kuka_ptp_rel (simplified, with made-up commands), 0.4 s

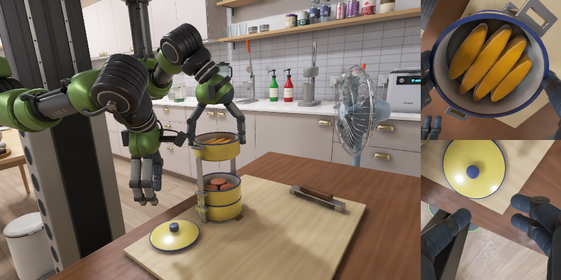R joints -19 1 100 41 -109 84, 409 -38 143, 0 0 -100, 57 -82 0, 42, tips 0 -30 145, 12 29 147, -12 29 147. L joints -20 -8 122 -30 -86 -134, 436 149 216, 0 0 -100, 86 51 0, 108, tips 0 62 147, 12 -64 147, -12 -63 147. Torso joints 812. Base. Camera 831 -320 383, -64 72 -27, 76 65 -6

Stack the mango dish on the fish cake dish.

R: GRIP(42.0)
L: PTP_REL {A1 -0.15, A2 -0.20, A3 -0.56, A4 -0.11, A5 0.60, A6 0.50}
L: GRIP(94.0)
